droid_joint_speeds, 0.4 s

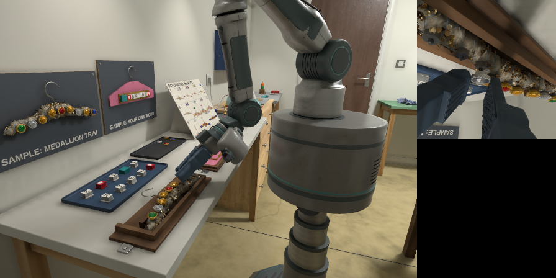R joints -67 49 143 3 -62 14, 231 440 62, 34 68 -65, -81 56 17, 19. Torso joints 258. Base. Camera -224 865 350, 62 -73 -29, -76 -65 0

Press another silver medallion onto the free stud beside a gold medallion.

[0.00, 0.10, -0.04, 0.00, -0.06, 0.00, 1.00, 0.000, 0.000, 0.000, 0.000]
